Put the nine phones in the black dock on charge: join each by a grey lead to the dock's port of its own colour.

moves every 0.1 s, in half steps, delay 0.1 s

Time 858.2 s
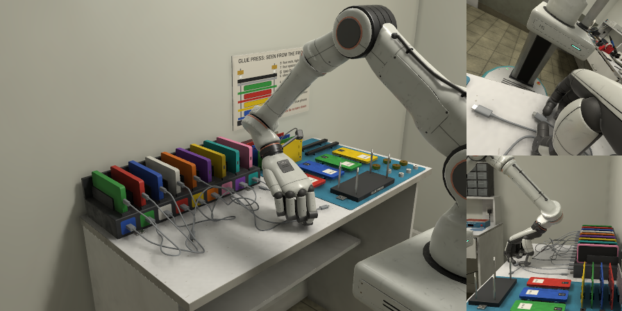C519 R545643513512599499539494408003t524549654i525585656m509562605r486557594l470556584e569517478

Ri501495500
Rt500503500i500495500
Rt500499500i500499499
R504504498t500503499i500497498m500500498r500500498l500500499
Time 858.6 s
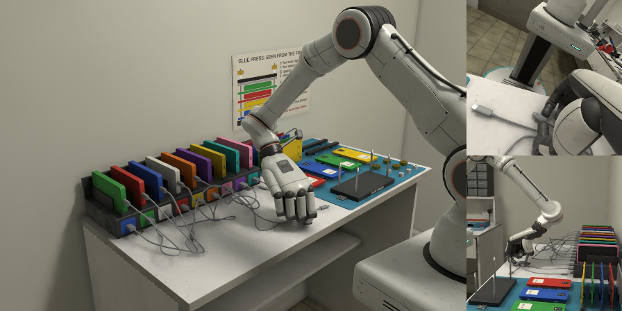C519 R545643513512599499538494408000t524550654i526580657m509562605r486557594l470556584e569517478

Rt500504499i500496498m500500495r500500496l500500496
Ri501496499r500500496
Rm500500495r500500496l501501496
Rm500500496r500501496l501501497
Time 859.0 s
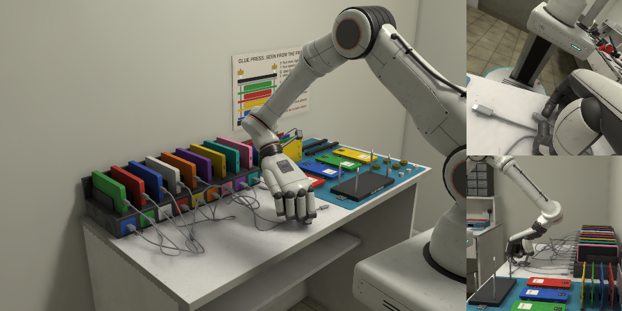C519 R545643513512599499538494408000t524551654i526579656m509562601r486557590l470556581e569517478

Rm500500496
R502500496r499502498
R502498496
R502492498500490500500
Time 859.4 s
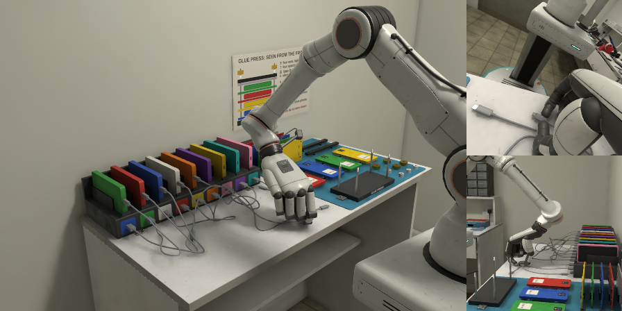C519 R545643513512599499538494408000t524551654i527579657m509562596r486558586l470557578e569517478

R500484498500480500500m500500501
R496484498500476500500t501504499i500497499
R494488498502476500500t501505498i500496498m499500500r500500499l500500499
R492492497502476500500m500500498r500501498l500501498
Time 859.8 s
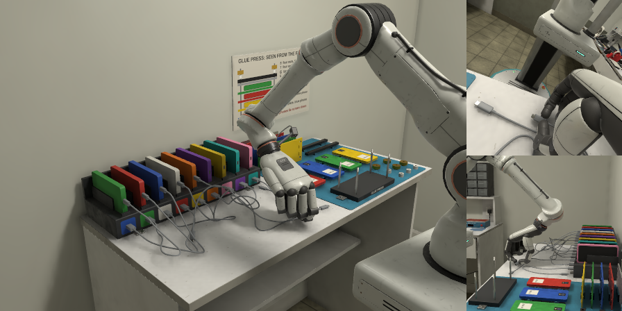C519 R545641512512599500549494413000t524551654i527578656m509562596r486559586l470557578e568516476

R492494495500474500500t501506498i501495498m500501497r500501497l500501498
R492496495500474500500t501507497i501494498m500501497r500501497l500501498
R492496495500476500500t501508497m500501497r500501497l501501498
R494496498500476500500
